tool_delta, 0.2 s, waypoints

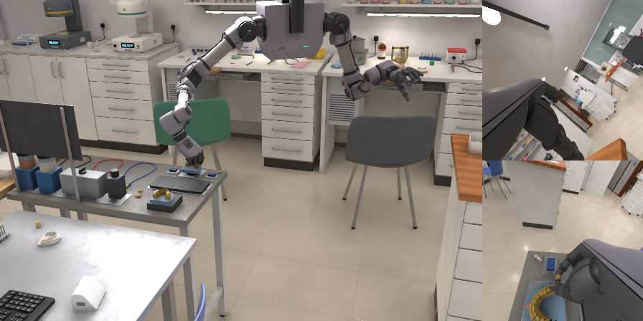R -218 889 2008, 6 92 38, 75 21 -63, 4, tips 14 32 124, 21 59 126, 5 44 65, -12 42 58, -28 39 52. L 667 582 1971, 35 57 -74, 12 76 64, 96, tips 15 12 123, 26 -105 124, 5 -106 125, -16 -106 122, -40 -102 103. Base. Camera 958, -1 40 91, 100 3 0

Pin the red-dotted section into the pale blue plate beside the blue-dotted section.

R496495500500511485496t501507498i500493497m500500500r500500501l500500501 L500500500500500500500i500500500m500500500 B500500500
